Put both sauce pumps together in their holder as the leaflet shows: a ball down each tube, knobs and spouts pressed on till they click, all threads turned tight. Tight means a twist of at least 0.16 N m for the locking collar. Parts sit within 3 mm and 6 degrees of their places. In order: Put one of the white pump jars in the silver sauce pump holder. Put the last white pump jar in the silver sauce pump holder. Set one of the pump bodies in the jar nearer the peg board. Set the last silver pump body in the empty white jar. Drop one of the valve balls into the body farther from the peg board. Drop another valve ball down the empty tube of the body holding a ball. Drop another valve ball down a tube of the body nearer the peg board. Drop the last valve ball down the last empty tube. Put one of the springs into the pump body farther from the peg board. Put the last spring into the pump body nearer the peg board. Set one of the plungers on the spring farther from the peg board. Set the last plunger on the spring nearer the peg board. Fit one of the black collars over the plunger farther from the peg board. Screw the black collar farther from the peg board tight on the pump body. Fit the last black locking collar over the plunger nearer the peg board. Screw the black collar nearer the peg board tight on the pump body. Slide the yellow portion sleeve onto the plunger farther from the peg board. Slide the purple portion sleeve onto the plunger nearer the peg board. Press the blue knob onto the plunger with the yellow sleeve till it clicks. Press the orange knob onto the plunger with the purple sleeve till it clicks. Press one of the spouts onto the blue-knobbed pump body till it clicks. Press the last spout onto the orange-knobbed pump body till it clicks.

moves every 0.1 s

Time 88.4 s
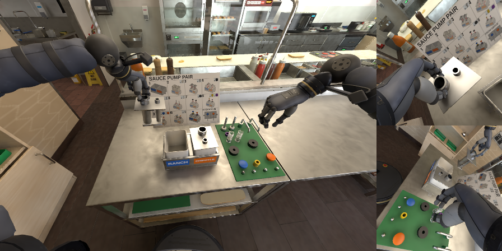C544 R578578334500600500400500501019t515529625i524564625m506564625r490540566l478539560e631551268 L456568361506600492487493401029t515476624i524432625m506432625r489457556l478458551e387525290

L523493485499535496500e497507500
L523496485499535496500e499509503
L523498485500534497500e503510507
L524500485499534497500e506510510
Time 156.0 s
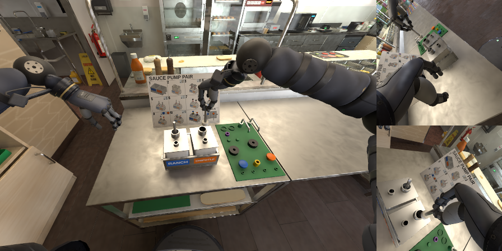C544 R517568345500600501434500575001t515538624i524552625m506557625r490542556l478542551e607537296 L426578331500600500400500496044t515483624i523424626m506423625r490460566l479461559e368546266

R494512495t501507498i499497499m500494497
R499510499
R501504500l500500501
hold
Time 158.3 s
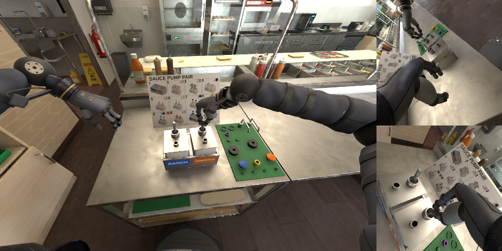C544 R516585344497600502434497575005t515535625i524553627m506557625r490543556l478542551e609545295 L426578331500600500400500496044t515483624i523424626m506423625r490460566l479461559e367546266

Rt500497500i500504499m500504500
Rt500493500i501513499m500508500r500499502l500500501
Rt500486500i500520499m500515500r500499504l501497503
R501498500t500479500i500523500m500522500l500499503
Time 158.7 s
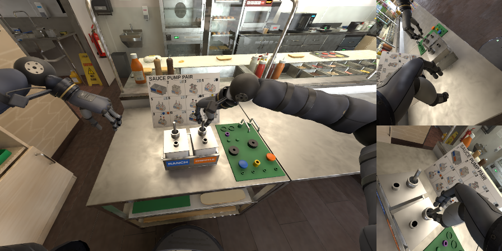C544 R516585344497600502434497575021t515528625i524562625m506566625r490542558l478541552e609545295 L426578331500600500400500496044t515483624i523424626m506423625r490460566l479461559e367546265

R502490500i500520500m500517500r500499506l501498505
R506482500500498500500m500509500r500499505
R521482498500494499500r500499505l501499504
R535488497500490499500i500502500r500500502
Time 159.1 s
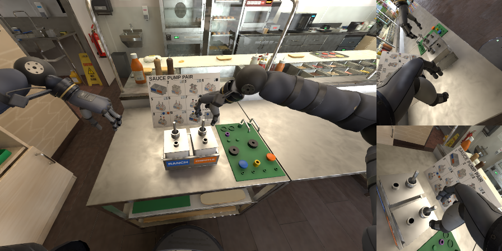C544 R521579344498600502431497572055t515512625i524582625m506583625r490541564l479539558e612544293 L426578331500600500400500496044t515483624i523424626m506423625r490460566l479461559e368546265

R540506497500489500500r500500502e526506475
R538526497499489499500l500500501
R534537497499490499500
R532540498500490499500
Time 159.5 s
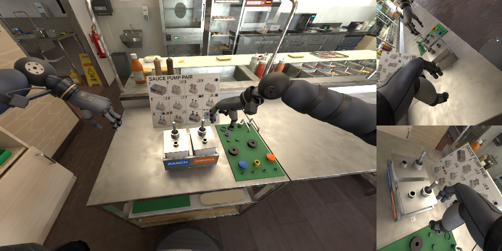C544 R535586342498600501421498561056t515511625i524583625m506583625r490541566l479539559e622549282 L426578331500600500400500496044t515483624i523424626m506423625r490460566l479461559e367546266

R531540498500490499500
R531540497499491499500
R532540497499491499500
R530540497500491499500
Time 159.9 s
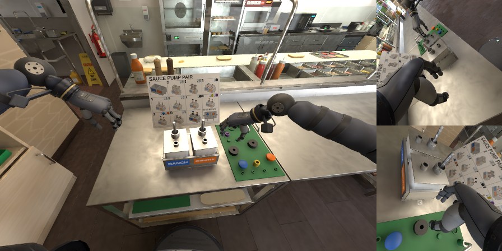C544 R551606341499600500412500547056t515511625i524583625m506583625r490541566l478539559e627557274 L426579331500600500400500496044t515483624i523424626m506423625r490460566l479461559e367546265

R523538498500493499500e505509490
R515534499500495500500
R508527500
R503520499
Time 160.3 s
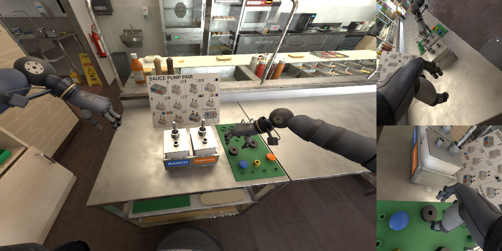C544 R559621340500600500408500540056t515511625i524583625m506583625r490541566l478539559e629562271 L426578331500600500400500496044t515483624i523424626m506423625r490460566l479461559e367546265

R501511500
hold
hold
hold
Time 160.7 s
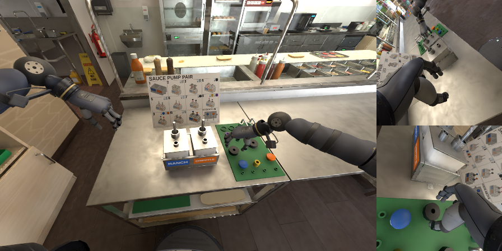C544 R559624340500600500408500540056t515511625i524583625m506583625r490541566l478539559e629563271 L426578331500600500400500496044t515483624i523424626m506423625r490460566l479461559e367546265

R500506499
R500513499
R500516499
R500514500
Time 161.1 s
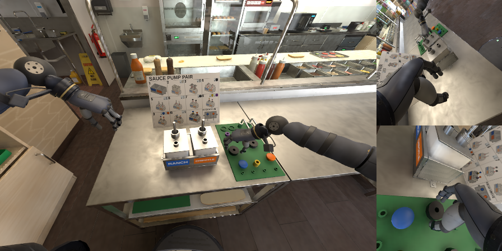C544 R559629340500600500408500540056t515511625i524583625m506583625r490541566l478539559e628564271 L426578331500600500400500496044t515483624i523424626m506423625r490460566l479461559e367546265

R500508500
hold
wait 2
Rt500508500i500492500m500491500
Rt500512500i500488500m500488500
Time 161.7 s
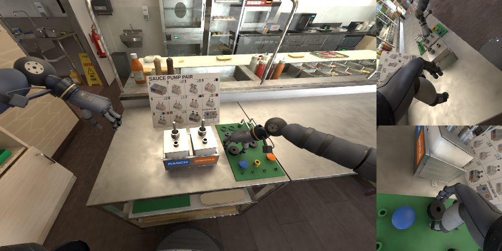C544 R559630340500600500408500540054t515512625i524581625m506581625r490541566l478539559e628565271 L426578331500600500400500496044t515483624i523424626m506423625r490460566l479461559e367546265

Rt500512500i500488500m500488500
Rt500499500i500498500m500500499
Rt501510498i499496499m500496498r500500499l501500499
Rt502522495i498492498m499491496r500500497l501500497
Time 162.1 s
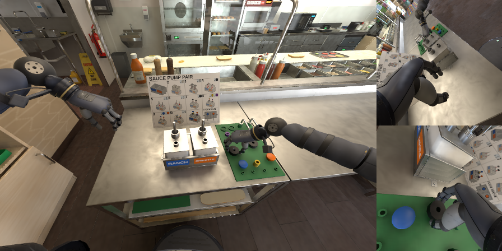C544 R559630340500600500408500540045t515515625i524575626m507575625r490541566l479539559e628565271 L426578331500600500400500496044t515483624i523424626m506423625r490460566l479461559e367546266

Rt503531492i498487497m499486496
Rt502529493i498486497r500500497
R499495500t502529493i499484497m500484496r500500497l501500497
R498485500500499500500
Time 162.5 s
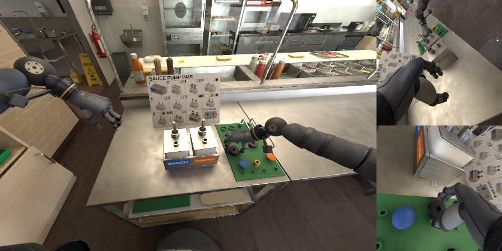C544 R559629340500600500408500540042t515518624i524575625m506575625r490540562l479539556e628565271 L426578331500600500400500496044t515483624i523424626m506423625r490460566l479461559e367546265

R493472500500497500500t502529492m500485496r500500497
R484462500500495500500t502530492r500500497l500500498
R476456500500493500500e494485514
R473454500500492500500e491484518
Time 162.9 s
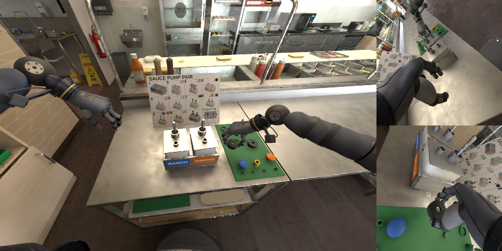C544 R554617340500600500406500535042t515517624i524574626m506574625r490540559l479539553e627560274 L426578331500600500400500496044t515483624i523424626m506423625r490460566l479461559e367546266

R471454500500491500500r500501498l500501499e487484522
R471455500499491500500
R471454500499491500500
R471454500500491500500r499501499l500501499
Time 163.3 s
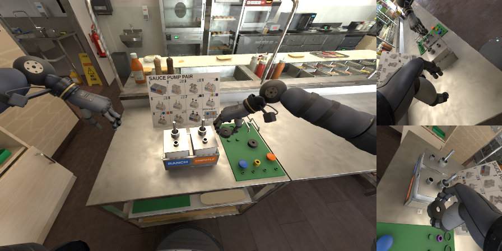C544 R540593340500600500402500520042t515517624i524574626m506574625r490541557l479540552e620553284 L426578331500600500400500496044t515483624i523424626m506423625r490460566l479461559e367546265

R469457500500490500500
R465460500500489500500e474480525
R459469500500488500500r500501499l500501499
R452483500500486500500
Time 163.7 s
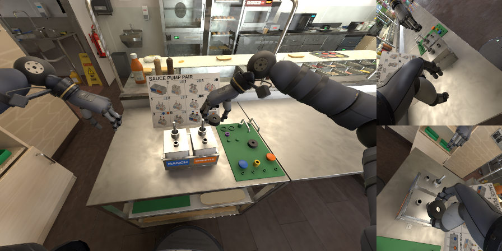C544 R524576340500600500400500503042t515517624i524574626m506574625r490542557l478541551e609546295 L426578331500600500400500496044t515483624i523424626m506423625r490460566l479461559e367546266

R447495501500484500500
R446499501500483500500e450497528
R447500500500483500500e450497523
R450500500500484501500e450498519
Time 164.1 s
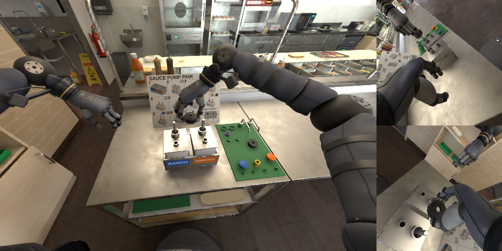C544 R500575340501600499402500478042t515517624i524574626m506574625r490542556l478542551e587544307 L426578331500600500400500496044t515483624i523424626m506423625r490460566l479461559e368546265

R459502500500487501500
R471504499500492500500
R484504500501495500500
R495502500
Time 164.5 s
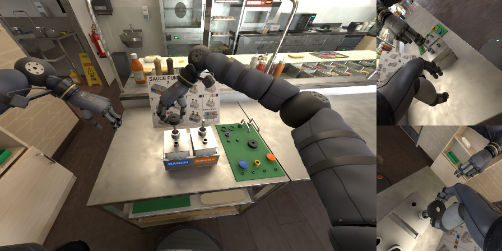C544 R487577341501600500407500464042t515517624i524574626m506574625r490542556l478542551e573545312 L426579331500600500400500496044t515483624i523424626m506423625r490460566l479461559e368546265

hold
hold
hold
hold
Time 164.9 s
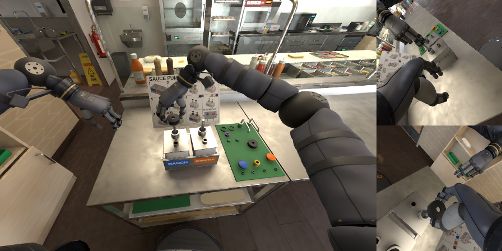C544 R487577341500600500407500463042t515517624i524574626m506574625r490542556l478542551e573545312 L426579331500600500400500496044t515483624i523424626m506423625r490460566l479461559e367546265

R500508500499500500500
R501515501498500500500
R501517501
R500515500500499500500
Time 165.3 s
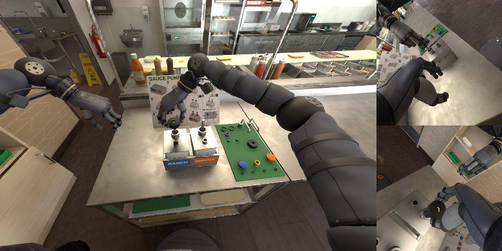C544 R487583341500600498407499463042t515517624i524574626m506574625r490542556l478542551e572549312 L426579331500600500400500496044t515483624i523424626m506423625r490460566l479461559e367546265

R500513499500494500500
R500511499500487500500
R500510500500479500500
R500510500500472500500e472502503
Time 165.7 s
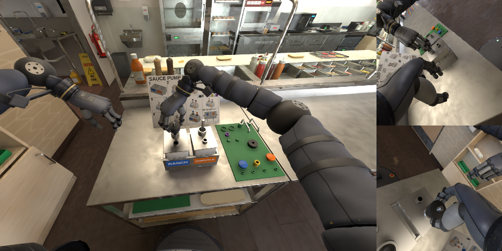C544 R487588341500600498419499441042t515517624i524574626m506574625r490542556l478542551e567552313 L426579331500600500400500496044t515483624i523424626m506423625r490460566l479461559e367546265

R500509500501470500500e469498503
R500508500501471499500e468496501
R500506500500476499500e471495500
R500505500500483500500e479496500
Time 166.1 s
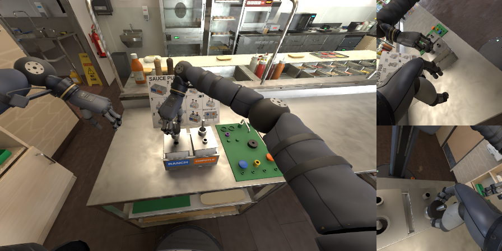C544 R487591341501600499448500415042t515517624i524574626m506574625r490542556l478542551e555551313 L426579331500600500400500496044t515483624i523424626m506423625r490460566l479461559e368546265

R500505499500494500500
R500505500500504500500
R501505500500510500500
R501504500500513500500
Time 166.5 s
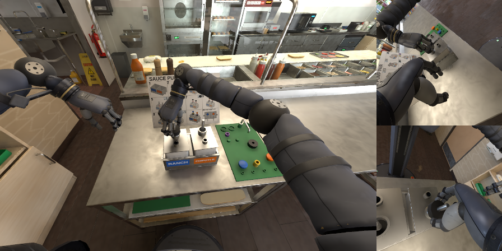C544 R487593341501600499443500418041t513518624i524574626m506575626r490542556l478542551e555552313 L426579331500600500400500496044t515483624i523424626m506423625r490460566l479461559e367546266

R501506500500516500500
R501507500500520500500t506529492i497485496
R501506501500523500500e526503499
R501506501499527500500e530501497
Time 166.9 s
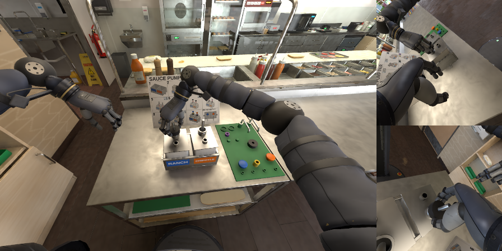C544 R486593341501600500424501435041t511518624i524573625m506575626r490542556l478542551e564553313 L426579331500600500400500496044t515483624i523424626m506423625r490460566l479461559e367546266

R501506501499538500500e538500495
R501506501500547500500t509529493i498486497e543496492
R501504500500548501500e539489491
R500503499500544502500t504530492e531484491
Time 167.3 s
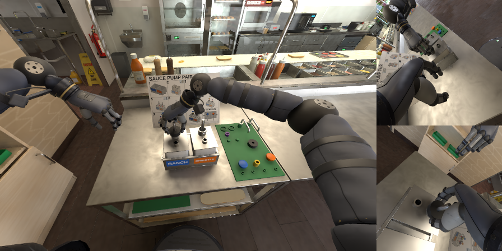C544 R487595341501600499400501502042t517517624i523574625m506574625r490542556l478542551e580550310 L426578331500600500400500496044t515483624i523424626m506423625r490460566l479461559e367546266

R500501499500541501500
R500501499500539501500
R500501499500538501500t501530492m500487496
R500501499500539500500e496497501
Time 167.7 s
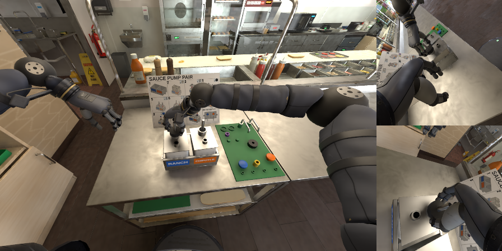C544 R487595341499600499418500557041t516517624i523574625m506574625r490542556l478542551e585540308 L426579331500600500400500496044t515483624i523424626m506423625r490460566l479461559e367546266

R500501499500542500500e490518505
R500501500500545500500
R500501500500549500500
R499501499500552500500
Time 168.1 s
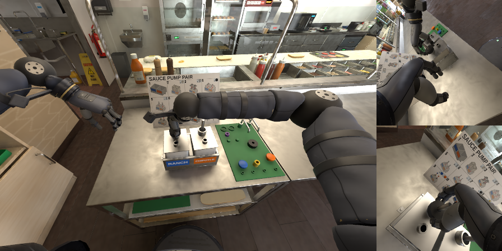C544 R487595341498600500475500597041t515517624i523574625m506574625r490542556l478542551e577544311 L426579331500600500400500496044t515483624i523424626m506423625r490460566l479461559e367546266

R499501499500552499500e455492507
R500501500500552499500e451491505
R500501499500552499500e450492502
R500501499500548499500e455491499
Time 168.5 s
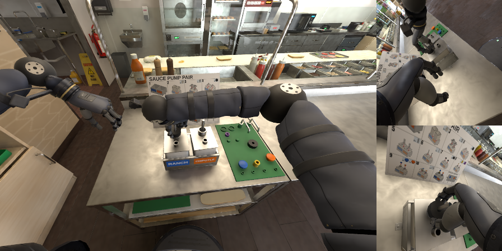C544 R487595341498600501550500586041t515518624i523574625m506574625r490542556l478542551e558541313 L426579331500600500400500496044t515483624i523424626m506423625r490460566l479461559e368546266

R500501499500538500500
R500500499500526500500e478501498
R500500499499512500500
Rt502528493i499486497r500501499
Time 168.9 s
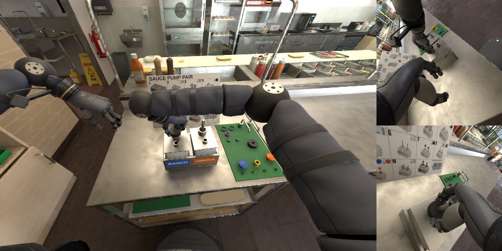C544 R487595341499600501575500566042t515517624i523574625m506574625r490542556l478542551e547540312 L426579331500600500400500496044t515483624i523424626m506423625r490460566l479461559e368546265

Rt501521496i499489498m501489497
R499500499500500500500
Rt500513498i499494499m500493498
R500500499499502499500t500503500i500499500m499499500
